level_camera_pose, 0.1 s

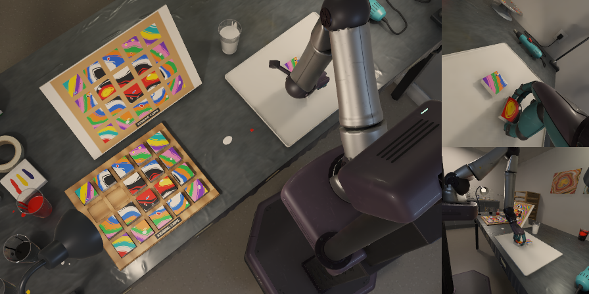R 271 1424 714, 0 100 0, 62 0 78, 53, tips 15 13 124, 24 81 125, 6 81 125, -10 40 66, -21 39 60. Base. Camera 1448, 0 94 34, 100 0 0
R568856429500600500562500578053t500500500i500500500m500500500r500500500l500500500 B500500500

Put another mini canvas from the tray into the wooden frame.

R568856429500600500562500578043t500505500i500494500m500494500l501500500
